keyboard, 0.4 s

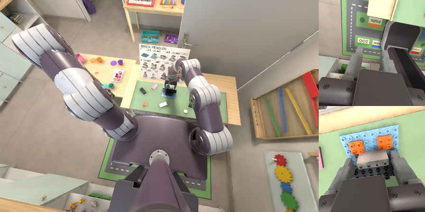R 97 828 505, 0 100 0, 98 0 -18, 74. L -334 687 293, 0 100 0, 99 0 -17, 36. Base. Camera 895, 0 93 36, 100 0 0

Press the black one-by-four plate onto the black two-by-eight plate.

R> d4 r20 s1
